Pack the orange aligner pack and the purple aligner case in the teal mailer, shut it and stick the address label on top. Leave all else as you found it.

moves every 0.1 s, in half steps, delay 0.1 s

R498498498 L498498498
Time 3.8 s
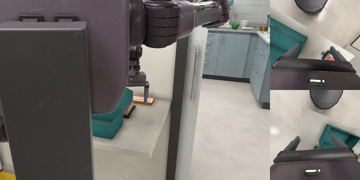C522 R497604477500600500401500487110e562511454 L418621487500600500401500486110e410586400

R500494498 L498494498
R499480496e498482502 L500482498e499482504
R497464496e496466503 L499464496e499464504
R497452496e496458503 L497452496e501456504
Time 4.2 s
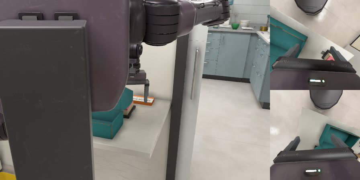C522 R497601477500600500401500487110e562509454 L418618487500600500401500486110e410585400

R499448496e498456500 L497450496e503458506
R500454498e498458502 L500454498e501458506
R498460498e496460503 L500458498e499458506
R498462498e496462503 L498462498e499458504
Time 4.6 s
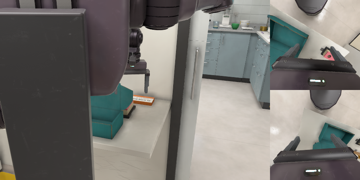C522 R497591477500600500401500487110e562499454 L418607487500600500401500486110e410576401

R498466498e496464503 L498468498e498458502
R497478496e495474505 L497480496e496468501
hold
hold
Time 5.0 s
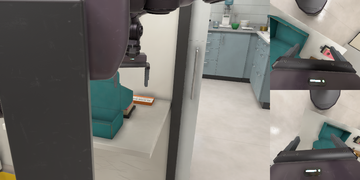C522 R496585477500600500401500487110e562492454 L418601487500600500401500486110e410567400

R500498498
hold
hold
R513480494504490499485 L479480493514500510486
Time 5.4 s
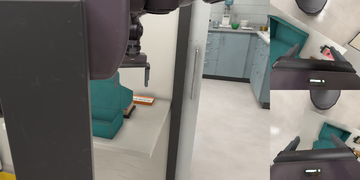C522 R497585477500600500401500487110e562492454 L418602487500600500401500486110e410567400

R529460491508478499500e530474471 L460464488525498518500
R535452488508474499500e533466464 L454458481530498522500
R533458489508476499500e532474462 L455458483530500524500
R519476493504486499500e521488476 L453458485530500522500
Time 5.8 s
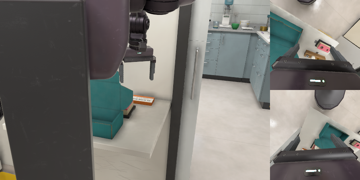C522 R503577476500600505404501471108e567487448 L410594485486597518402489484103e400569393

R504492499e502500498 L454458489530500522500
L456458491530500522500
L456458489528498522500
L455456485528498522500
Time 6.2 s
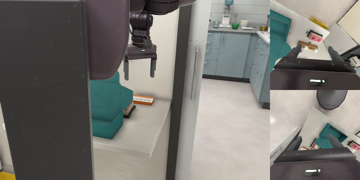C522 R505575476499600506405501468095e570486445 L400585483470587539405476480096e377566388

L457454483530500522500
L457452483530500522500
L459456484527500520500
L474474490516498514500
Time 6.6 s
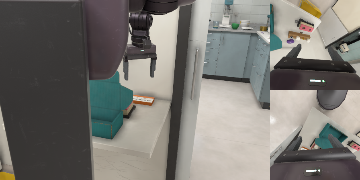C522 R505575475500600506405502468095e570486445 L391575479456569557410466473096e351551389

L489492496
hold
hold
hold
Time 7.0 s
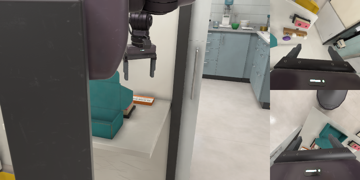C522 R505575476500600506405501468095e570486445 L388573479453565560412463471096e344543392

hold
R499496496 L499498496
R499496496 L499498496
R499498496
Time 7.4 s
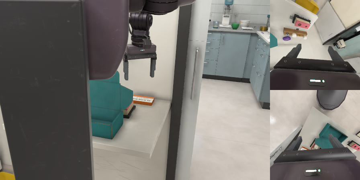C522 R505575475500600506405502468095e570486445 L389573479453565560412464471096e344543392

L499500496
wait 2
B502500499
B508499496
B517497492
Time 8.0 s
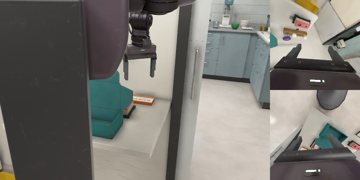C522 R505575475500600506405502468095e570486445 L389573478453565560412464471096e344543392

L501500504 B526496488
B534495485
B540494482
B544493480
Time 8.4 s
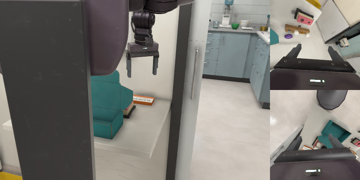C522 R508575484500600506404502471095e572486452 L392573491455565562411464474096e345544407

B546493479
B547493479
B546493479
B544493479
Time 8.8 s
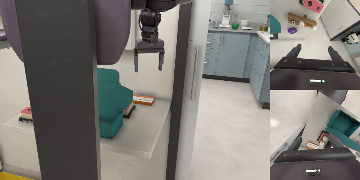C522 R516575502500600506403501477095e578486465 L401573517459565564409464479096e348543434

B540493481
B535494484
B528496488
B520498491
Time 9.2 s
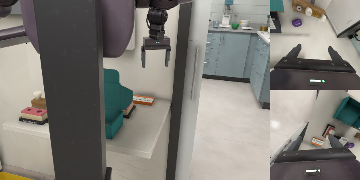C522 R525575519500600505401501484095e585486478 L411573540463565566408463485096e353543463

B511499495
hold
hold
hold
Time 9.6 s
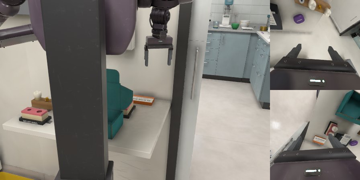C522 R527575522501600505401501485095e586486480 L413573545464565567408463486096e354543467

hold
hold
hold
hold
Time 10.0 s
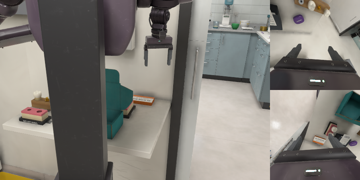C522 R526575521501600506401502485095e585486480 L413573544464565567408463486096e354543467

hold
hold
hold
R491524524503484503500 L503534522497496491500
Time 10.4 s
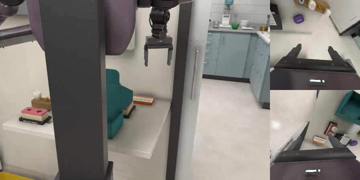C522 R526575521501600506401501485095e586486480 L413573545464565567408464486096e354543467

R484550550506468506500 L506570549494490483500
R483562561508464506500 L510582558492488482500
R483560561508464506500 L509580556491490480500
R481558555508464506500 L509580552493490479500
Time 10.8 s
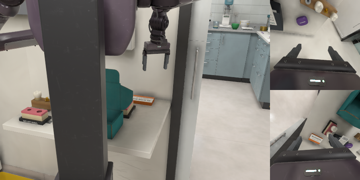C522 R524584530496600509406499467095e583489485 L414585553467571562406472482096e358546470

R480556551511464507500e476518534 L509578550493488479500
R480554551511464507500 L508578548493490479500
R481554555509464507500 L507582544493490481500
R480556558509464507500 L505586539493490481500
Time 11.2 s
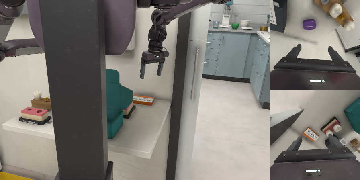C522 R520597543488598513419498442095e578494492 L416603565474579555404485475096e365550475

R480556558508464506500 L502590529493492481500e531510521
R482556553508464506500 L498594520494492483500
R482558551511464507500 L496586514495492485500
R482560546511464507500 L498552505
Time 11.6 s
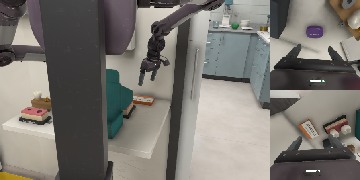C522 R516610556480597514438499421095e571500499 L417624573481585549405497468096e372553479

R484564539509466507500e446538534 L497514499
R486568534508466506500
R488564527508466506500
R492540513506480504500
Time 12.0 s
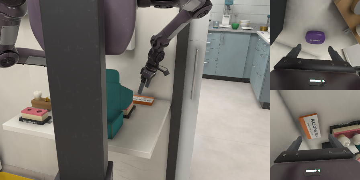C522 R512625566471595514462502408095e560509506 L416631574483586547406500467096e374554479

R499510503
R502496499502500499500 L501498497
hold
R501500497 L501502497500498500497
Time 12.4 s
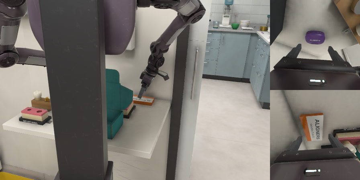C522 R512631568468594513471503404095e556513507 L416631574483587547406500467096e374554479

R499512498 L499524498499496498496
R497526499 L501544497500494500500
R497532499 L501546497500496500497
R499532498 L502534499502498499500
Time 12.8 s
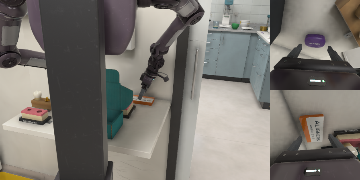C522 R511634568468594513471503404095e554515507 L416636574482587546407500464092e377554480

R499530496 L499518496502500499497
R499524496
R501512497 L499498496500500500497
L499498498
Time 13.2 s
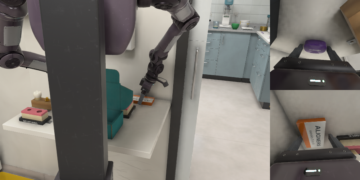C522 R511641569468594513471503404095e550521507 L417641574482587547407500464086e379555481

hold
R499498498500500500497 L499498498500500500497
hold
L499498498500500500497
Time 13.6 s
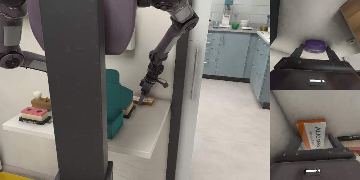C522 R511641569468594513471503404095e550521507 L417641574482587547407500463080e379555481

hold
L499498498500500500497
R501498497500500500497
hold
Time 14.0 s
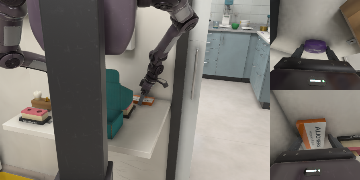C522 R511641569468594513471503404092e550521507 L417641574482587547407500463076e379555481

R499498496500500500497
hold
R501496497500500500497
R501496497
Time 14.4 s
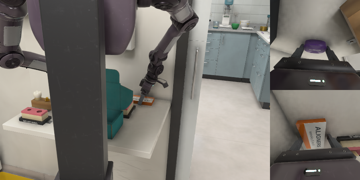C522 R511641569468594513471503404086e550521507 L417641574482587547407500463076e379555481

R499498498500500500497
hold
R501498496502500499497
R501498496
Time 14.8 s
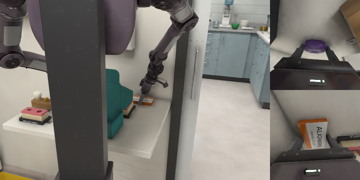C522 R511641569468594513471503404080e550521507 L417641574482587547407500463076e379555481

R499498498500500500497
hold
R499498496500500500497
hold
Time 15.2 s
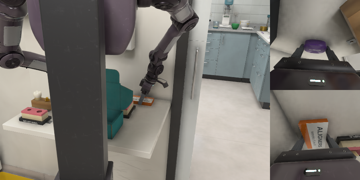C522 R511641569468594513471504404075e550521507 L417641574482587547407500463076e379555481

R501498497
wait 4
L501498497
hold
hold
hold
R505458490500496500500 L493454492500506500500
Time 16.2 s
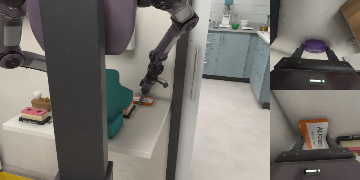C522 R511641569468594513471504404074e550521507 L417641574482587547407500463076e379555481

R511416482500492500500 L484412484500514500500e449486480
R518402473500488500500 L473396476500522500500e436478469
R527410463500484500500e556442478 L469402464500528500500e438478462
R540416463500480500500e557450468 L466406457500530500500
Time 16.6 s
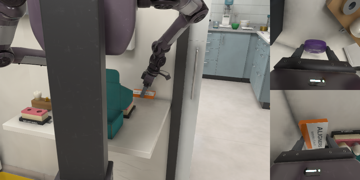C522 R514628565468594512476504403074e560510506 L414626571487587548404500473076e369552476

R551424463498478501500e550454466 L467412448500530500500
R560434460498478501500e546458463 L465418442500532500500
R566446454500478500500e549472453 L465428442500530500500
R572452450500478500500e547478452 L479454463500518500500
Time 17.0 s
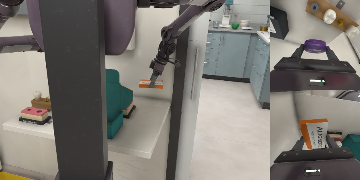C522 R525611557466594506492504400074e573499497 L406607560498587550400500496076e354544466

R568456453498478501500e536482456 L495484485
R541474473
R514494491500496500500 L500500500
hold
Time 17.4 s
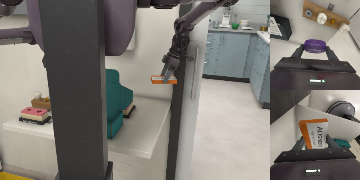C522 R538602548465594501505504400074e582495487 L404601555502587550400500504076e349540463

hold
hold
hold
hold
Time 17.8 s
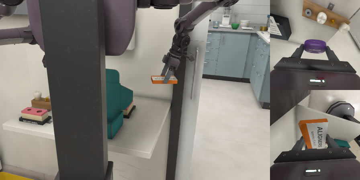C522 R538602548466594501506504400074e582495487 L404602556502587550400500504076e349539463

L499498496
hold
hold
L499498498
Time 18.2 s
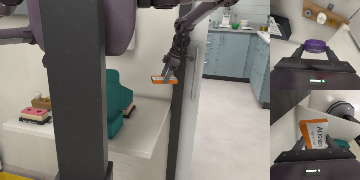C522 R538602548466594501506504400074e582495487 L404602555502587550400500504076e349539463

hold
B497502498
B490508490
R499496496 B480517480
B470526471
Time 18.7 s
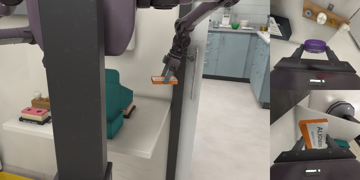C522 R538603546465594502505503400074e581495483 L404602555503587550400500505076e348539462

B462533464
B457537459
B455538457
B456537458
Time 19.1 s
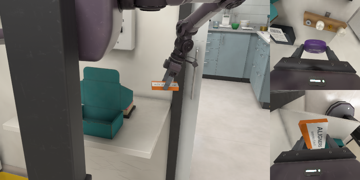C522 R535602522466594506494504400074e572495455 L403601545508586550401500516076e337539459

B460535461
B467529467
B475522475
B484513485
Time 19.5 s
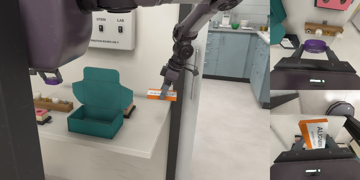C522 R529602495467594510482504402074e558495426 L401601534514586548404500528076e326539458

B494505494
hold
hold
hold
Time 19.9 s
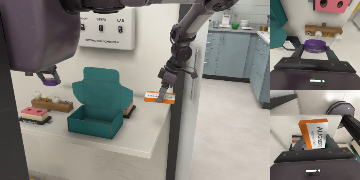C522 R527602490467594511479504402074e554495419 L400601532516587548405500530076e324540458

R495494493500500500500
hold
hold
hold
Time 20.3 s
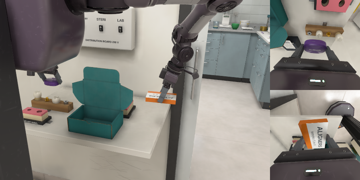C522 R528602490467594510479504402074e554495419 L401601532515587548405500530076e323539457

hold
hold
R460504481 L509510467500514500500
R418510462502498499500 L516522435500528500500
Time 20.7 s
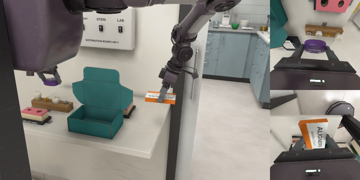C522 R528602490467594510479503402074e554495419 L400602532515587548405500530076e323539457

R402512460 L517526423500534500500
R400512471 L518526424502534499500
R400514489e486514536 L521528428502534499500
R401516500e479514551 L522530429500534500500
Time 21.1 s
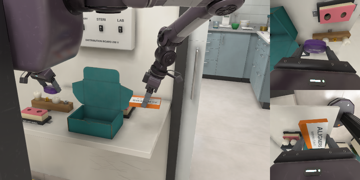C522 R508605483468594511480504402074e554498418 L405607517526586543415500552076e317534453

R402514509498502501500e474516557 L521528432500532500500
R403512518e465522565 L520524433500530500500
R403514518498504501500e459524567 L511514456500518500500
R403516521498506501500e453528566 L503504483500506500500
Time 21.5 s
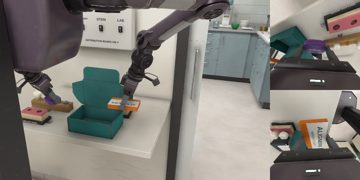C522 R486609486467594510479503402074e549501430 L410613502536587535430500572076e315532449

R404512522498506501500e448526565
R406512526498508501500
R423532529498508501500
R443550530498508501500
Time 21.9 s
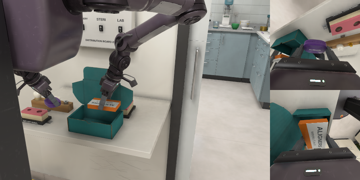C522 R465612491467594510474501403074e537507444 L410614501537587534432500573076e314532449

R468536517
hold
R503498498
hold
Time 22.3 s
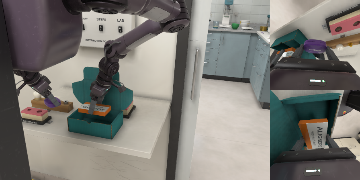C522 R456620496467594510471500404074e529514450 L410614501537587534432500573076e314532449

hold
hold
R502500499
R504500499 L502500499
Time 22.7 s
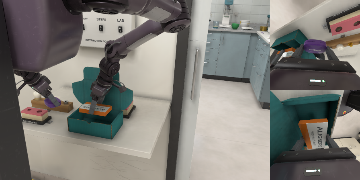C522 R457620496467594510471500404074e530514450 L410614501537587534432500573076e314532449

hold
hold
hold
hold
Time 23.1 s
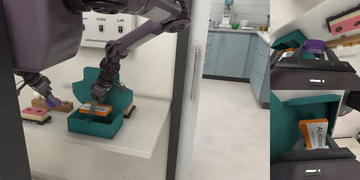C522 R457620496467594510471500404074e530514450 L410614501537587534432500573076e315532449

R499538496
R500578493e471542508
R502584492
R501566497
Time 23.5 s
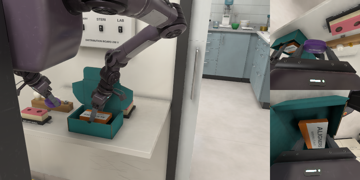C522 R457631495467594510471500404074e527518450 L410614501537587534432500573076e315532449

R501548497500500500500
R502530496500500500513
R502514496
hold
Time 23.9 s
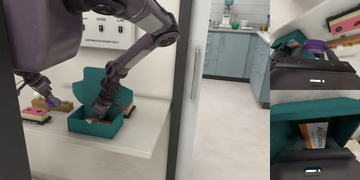C522 R457640495467594510471500404074e522525450 L410614501537587534432500573076e315532449

hold
R501490497 L508498497
R501452497 L540498494
R505414494501500502497e537450497 L575496490
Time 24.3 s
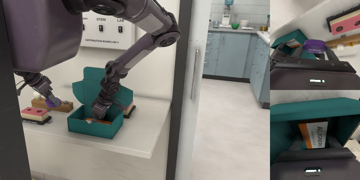C522 R457639495467594510471500404087e523525450 L411614501537587534432500573076e315533449

R518400480502500506500e557440480 L593496487
R531404464502500511500e571444459 L596496488
R543412456503500515500e580452436 L595496486
R550418456505500518497e578458420 L592498485
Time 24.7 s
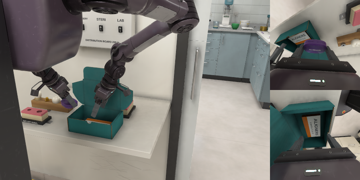C522 R462618490462592512470500404084e535513445 L432614499537587534432500573076e328547451

R556420464506500523500e571458410 L591498484
R560420478506498523497 L588500483
R563420500507498524500 L577518486e567524524
R564422519507500524497 L563536489
